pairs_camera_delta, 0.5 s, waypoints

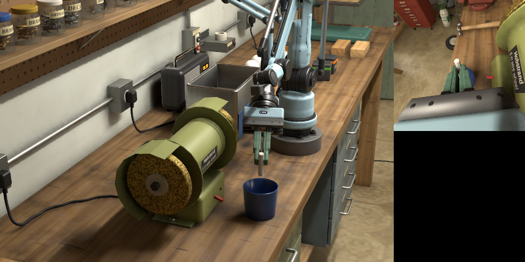R 148 63 1426, -9 88 -46, -99 -4 12, 9. Camera 747, -2 -93 -38

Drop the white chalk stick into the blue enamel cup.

position x=+2 y=+18 z=+9 rotation rx=+0.1 ry=+0.4 rz=-0.2 grip=-9
